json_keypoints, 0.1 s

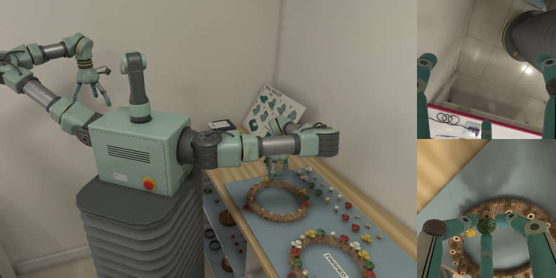R 416 -391 896, 0 0 -100, -54 -84 0, 27, tips 0 -21 146, 19 12 146, -19 11 146. L 264 399 1198, 0 0 -100, 0 -100 0, 142, tips 0 82 147, 71 -41 147, -71 -41 147. Base. Camera -695 -488 1657, 83 30 -48, 34 -94 -1
{"right": {"points": [415.8, -391.2, 1016.1, 428.2, -371.4, 896.0, 402.8, -411.4, 896.2], "thumb": [0.0, -21.3, 145.9], "index": [18.6, 11.6, 146.3], "middle": [-18.9, 10.9, 146.3]}, "left": {"points": [263.9, 399.0, 1317.8, 263.8, 317.8, 1198.0, 263.7, 479.9, 1197.7], "thumb": [0.0, 82.0, 146.6], "index": [71.1, -41.0, 146.5], "middle": [-71.1, -41.0, 146.5]}, "base": [0.0, 0.0, 0.000]}

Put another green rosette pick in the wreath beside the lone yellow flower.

{"right": {"points": [415.6, -391.0, 1010.8, 424.1, -377.6, 890.8, 406.8, -404.9, 890.9], "thumb": [0.0, -16.3, 144.1], "index": [12.0, 8.6, 143.9], "middle": [-12.1, 7.0, 143.5]}, "left": {"points": [263.6, 399.0, 1317.9, 263.6, 317.8, 1198.0, 263.5, 479.9, 1197.8]}, "base": [-0.1, -0.1, 0.000]}
